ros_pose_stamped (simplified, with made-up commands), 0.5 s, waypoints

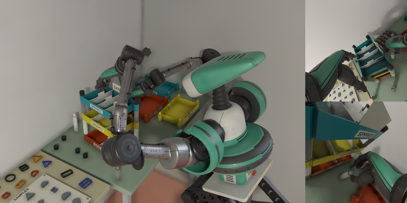R 538 55 122, 7 4 -100, 86 50 8, 29, tips 15 24 124, 24 69 125, 6 69 125, -10 40 66, -22 39 59. L 459 236 336, 0 0 -100, -100 0 0, 96, tips 15 12 123, 21 -106 124, 4 -106 125, -13 -107 122, -28 -104 102. Base. Camera -305 1003 978, 51 -67 -53, -78 -62 3
right_pose: {position: {x: 0.5382, y: 0.0553, z: 0.1216}, orientation: {x: 0.500, y: 0.865, z: 0.034, w: 0.022}}
right_gripper: {position: 0.0294}
right_thumb: {thumb_x: 0.0153, thumb_y: 0.0242, thumb_z: 0.1244}
right_index: {index_x: 0.0235, index_y: 0.0687, index_z: 0.1254}
right_middle: {middle_x: 0.0064, middle_y: 0.0685, middle_z: 0.1252}
right_ring: {ring_x: -0.0099, ring_y: 0.0401, ring_z: 0.0659}
right_little: {little_x: -0.0215, little_y: 0.0388, little_z: 0.0594}
left_pose: {position: {x: 0.4590, y: 0.2357, z: 0.3359}, orientation: {x: 0.707, y: -0.707, z: 0.000, w: 0.000}}
left_gripper: {position: 0.0960}
left_thumb: {thumb_x: 0.0151, thumb_y: 0.0120, thumb_z: 0.1231}
left_index: {index_x: 0.0211, index_y: -0.1057, index_z: 0.1242}
left_middle: {middle_x: 0.0040, middle_y: -0.1062, middle_z: 0.1253}
left_ring: {ring_x: -0.0125, ring_y: -0.1069, ring_z: 0.1215}
left_little: {little_x: -0.0281, little_y: -0.1044, little_z: 0.1022}
base: {forward: 0.0000, left: 0.0000, turn_left: 0.000}

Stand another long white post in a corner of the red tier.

right_pose: {position: {x: 0.5363, y: 0.0558, z: 0.1021}, orientation: {x: 0.501, y: 0.864, z: 0.034, w: 0.021}}
right_gripper: {position: 0.0161}
right_thumb: {thumb_x: 0.0154, thumb_y: 0.0316, thumb_z: 0.1244}
right_index: {index_x: 0.0236, index_y: 0.0612, index_z: 0.1255}
right_middle: {middle_x: 0.0064, middle_y: 0.0610, middle_z: 0.1253}
right_ring: {ring_x: -0.0099, ring_y: 0.0400, ring_z: 0.0659}
right_little: {little_x: -0.0213, little_y: 0.0388, little_z: 0.0594}
left_pose: {position: {x: 0.4595, y: 0.2360, z: 0.3352}, orientation: {x: 0.707, y: -0.707, z: 0.000, w: 0.000}}
base: {forward: -0.0001, left: 0.0000, turn_left: 0.000}
